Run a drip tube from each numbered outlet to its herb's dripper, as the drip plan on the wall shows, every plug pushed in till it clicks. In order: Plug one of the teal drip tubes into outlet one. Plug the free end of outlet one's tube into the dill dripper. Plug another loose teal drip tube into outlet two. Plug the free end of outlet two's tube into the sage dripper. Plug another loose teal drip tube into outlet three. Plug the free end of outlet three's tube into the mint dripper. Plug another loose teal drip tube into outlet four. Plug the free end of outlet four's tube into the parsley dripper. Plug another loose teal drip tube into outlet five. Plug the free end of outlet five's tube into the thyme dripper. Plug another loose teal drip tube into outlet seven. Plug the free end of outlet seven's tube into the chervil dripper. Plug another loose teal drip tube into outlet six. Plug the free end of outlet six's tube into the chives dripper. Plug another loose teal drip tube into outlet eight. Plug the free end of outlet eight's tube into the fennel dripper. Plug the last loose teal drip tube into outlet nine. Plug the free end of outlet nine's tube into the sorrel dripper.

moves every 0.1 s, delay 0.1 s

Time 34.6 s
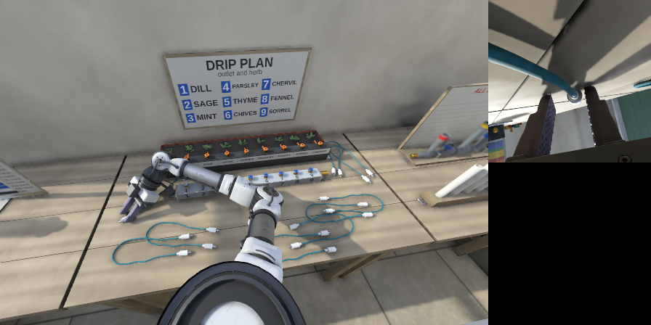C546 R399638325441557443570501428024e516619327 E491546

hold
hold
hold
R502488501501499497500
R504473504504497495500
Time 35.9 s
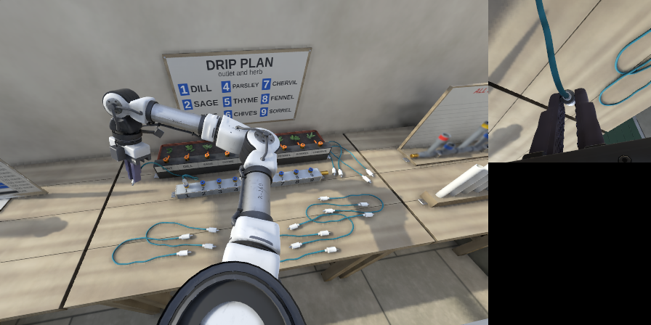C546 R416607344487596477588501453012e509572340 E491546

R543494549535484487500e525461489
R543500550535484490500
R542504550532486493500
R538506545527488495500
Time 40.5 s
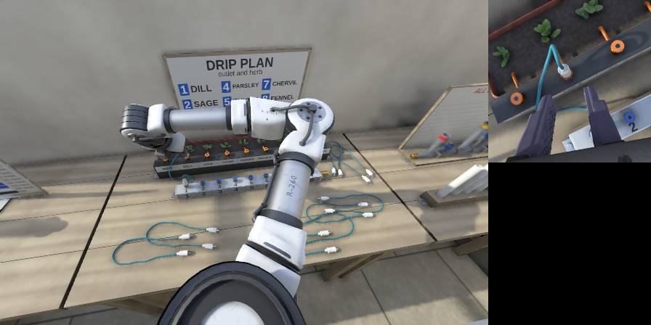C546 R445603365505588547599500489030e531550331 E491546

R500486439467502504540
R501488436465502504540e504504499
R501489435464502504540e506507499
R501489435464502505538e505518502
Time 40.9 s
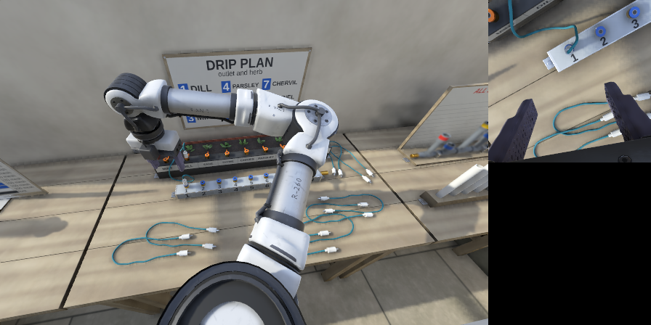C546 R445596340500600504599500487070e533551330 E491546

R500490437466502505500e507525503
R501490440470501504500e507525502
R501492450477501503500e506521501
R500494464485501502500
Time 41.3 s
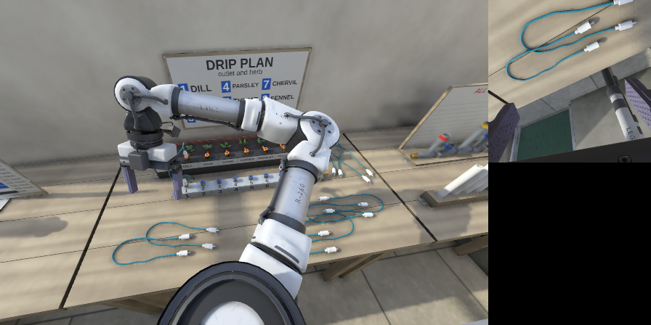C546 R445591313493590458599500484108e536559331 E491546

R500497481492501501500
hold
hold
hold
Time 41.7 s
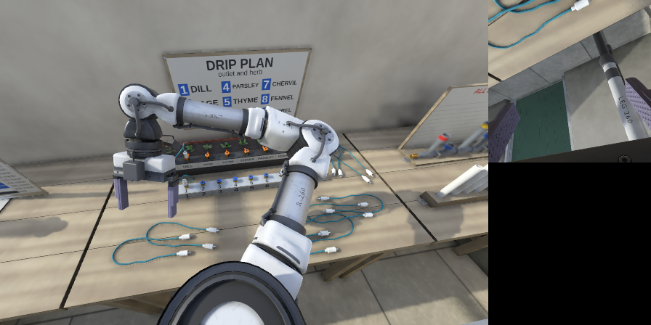C546 R445590304491584446599500483108e537563331 E491546

R503509498498489500460
R506518496496478500460
R507524495493468500460e474509512
R509526494492462499460e470485510
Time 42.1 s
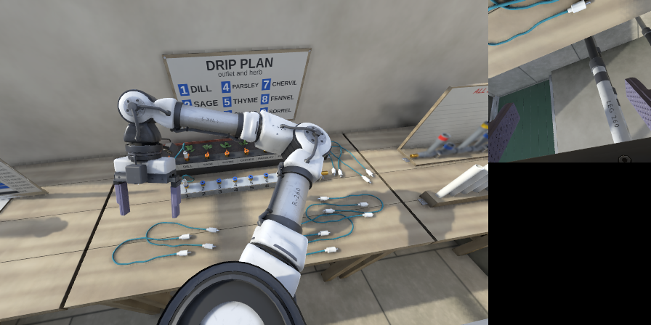C546 R446593303499582443600500499103e533567333 E491546

R509525494492459498469e464466508
R509523495492459496500e456462507
R508522496493459495500e449463504
R508522497494458495500e446475503
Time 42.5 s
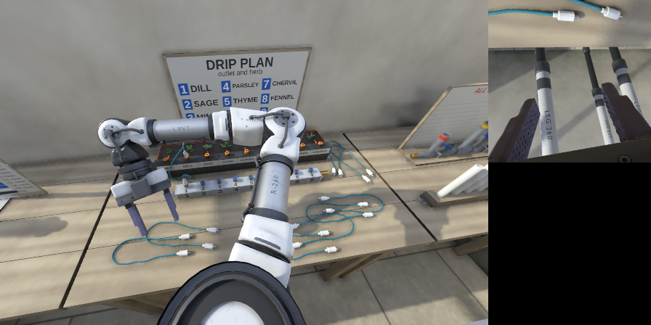C546 R450604300537574443584500554058e518557337 E491546

R508523497495458494500e445486502
R507524496496458493500e443489499
R507526496498459492500e444496497
R506527497499461492500e445500494
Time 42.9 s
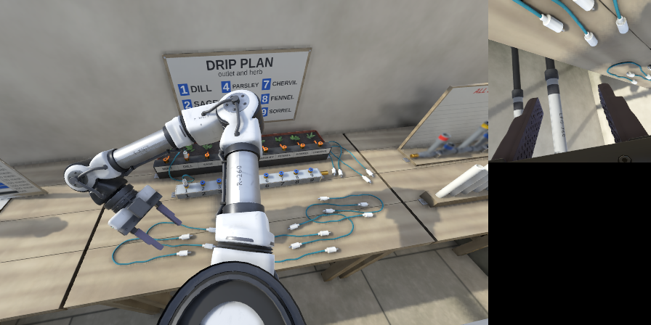C546 R454614299571565472537500593057e494549337 E491546

R504527497499470494500e457500494
R503524498500482497500e471503495
R501515499500492499500
R500505500
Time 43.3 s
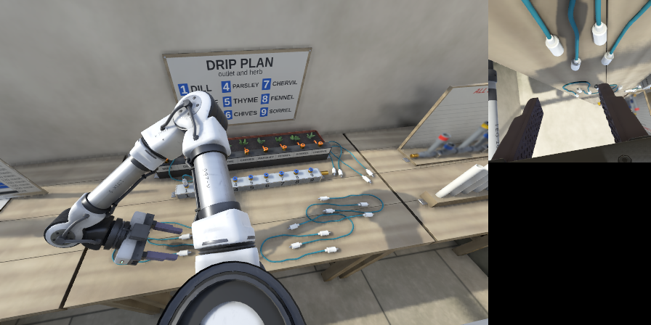C546 R456625298582557506493500600057e476550335 E491546

hold
hold
R500505499500500501468
R501510498
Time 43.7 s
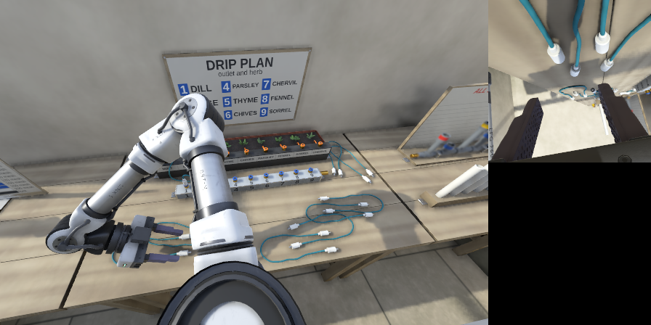C546 R456626298582557507491500600057e475550335 E491546

R501512497
R501513497
R501517498500499500500
R501520498e488505497
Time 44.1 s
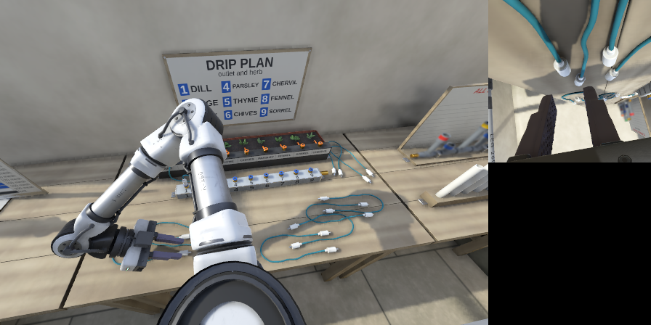C546 R456631297581558508491500600025e474554336 E491546

R500517498e488497496
R500511500e491495496
R500505500e496496498
hold
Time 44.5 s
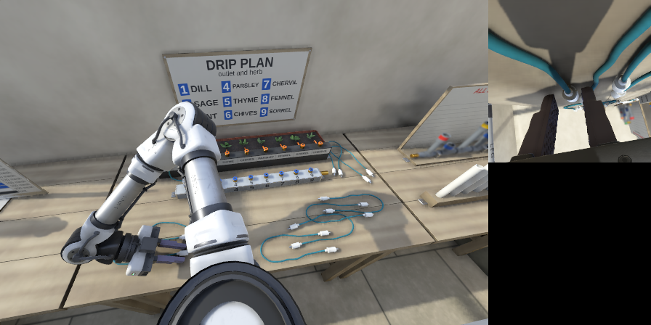C546 R457638296581557508490500599025e469554334 E491546

hold
R500500500500500500475
hold
hold
hold
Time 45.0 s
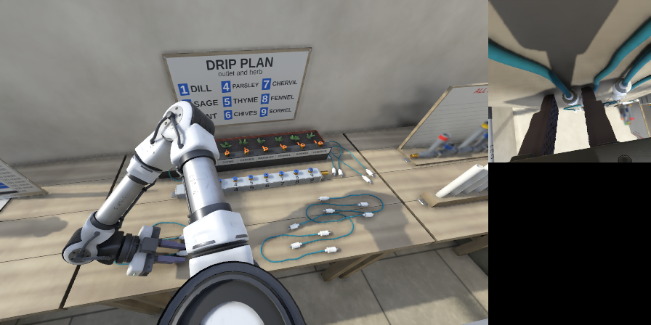C546 R457638296581557508490500599020e469554334 E491546

hold
hold
hold
hold
R500486502500502503500
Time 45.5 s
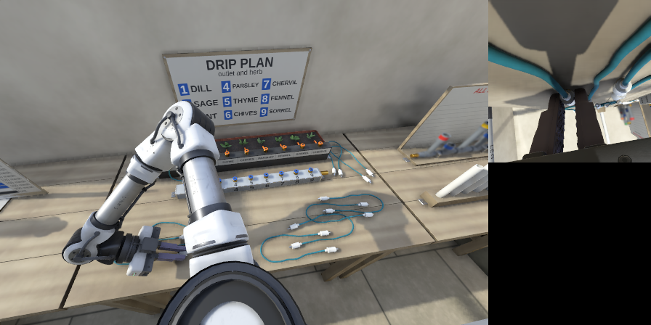C546 R457638296581557508490500599012e469554334 E491546

R501470506500504509500
R503460516499509519500
R504459526499513527500
R505467534501515531500
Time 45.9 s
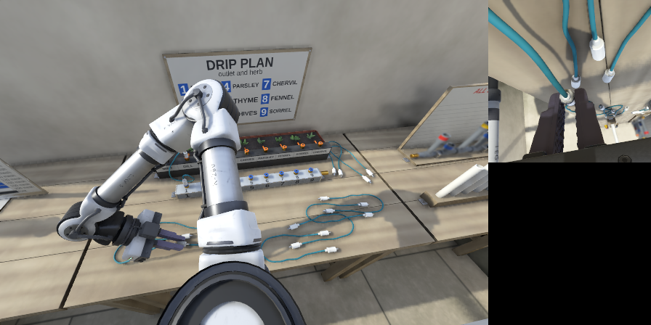C546 R457626301569573501499500600012e483543334 E491546

R505477537502515532500e601498487
R504485542504516534500e603532487
R505491548507518536500e601542477
R505496552511519538500
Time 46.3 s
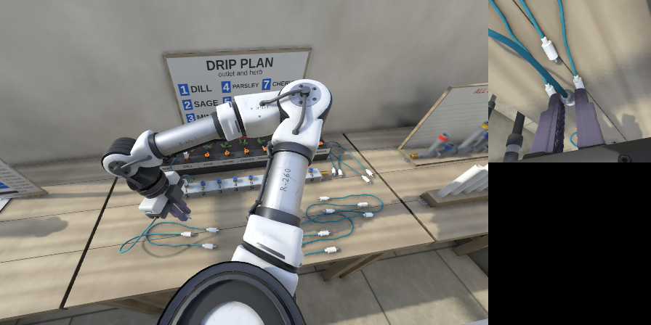C546 R459616317525597494522500597012e526541329 E491546

R505499554514519538500
R505502558516519537500
R506505562518518535500e553546453
R505510554517515528500e538541461
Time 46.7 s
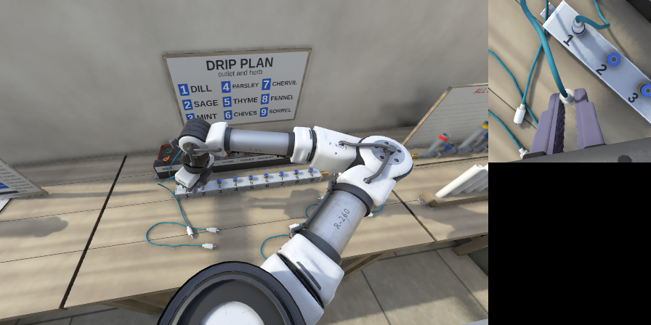C546 R461616341472595515548500588012e561560312 E491546

R503517535511510517500
R500518517506505508500
R500511506
R500503501
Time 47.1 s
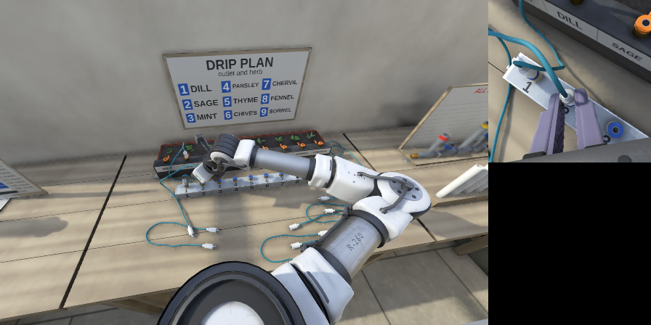C546 R463621354455583533559500581012e572574301 E491546

hold
hold
hold
R499503499
R498506498
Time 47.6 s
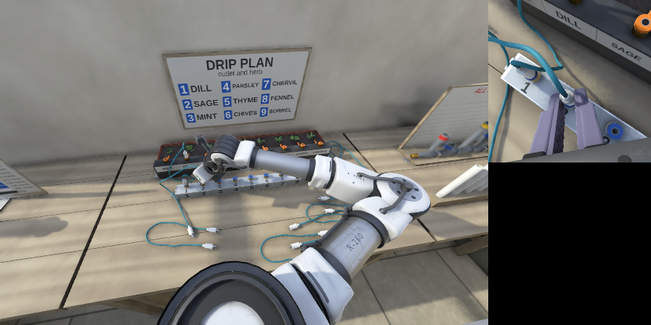C546 R463622354455583533559500581012e572574301 E491546

R498508498
R499508499
R500511500
R500516500
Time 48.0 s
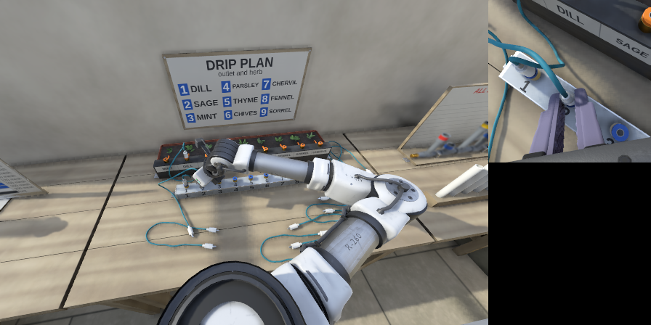C546 R462624354455583533559500581012e571576302 E491546

R500521500
R500525500
R500525500
R500519500
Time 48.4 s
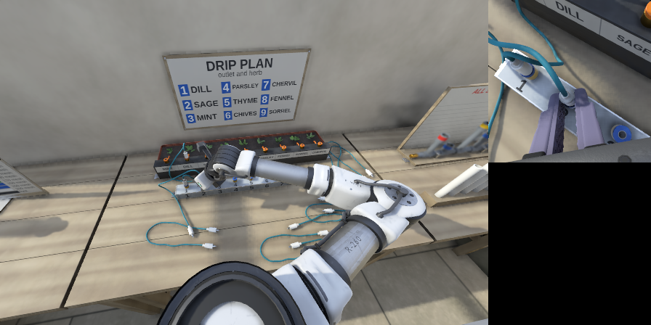C546 R462627355453581535559499581013e572578301 E491546

R500508500
R500500500
R500498500
hold
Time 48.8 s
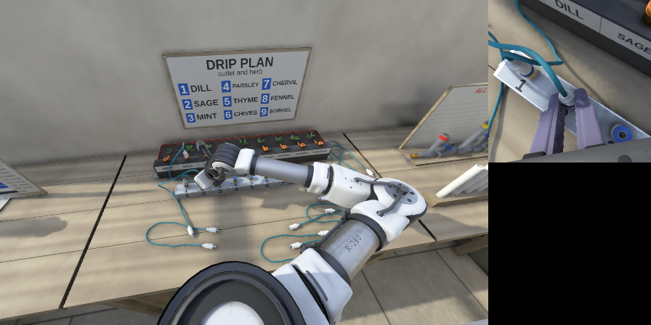C546 R462627354455583533559500581012e572577300 E491546

hold
R500498499500500500518
hold
hold
hold
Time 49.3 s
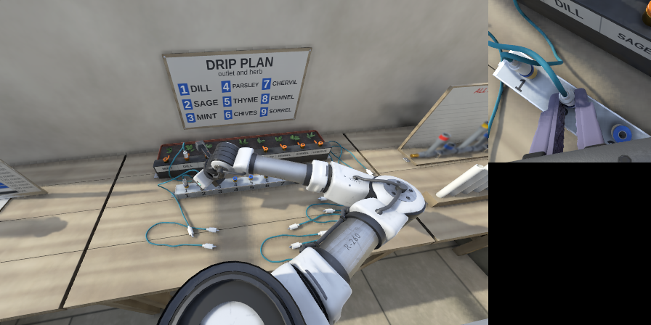C546 R462627354455583533559500581012e571576301 E491546

hold
hold
hold
hold
R505489496
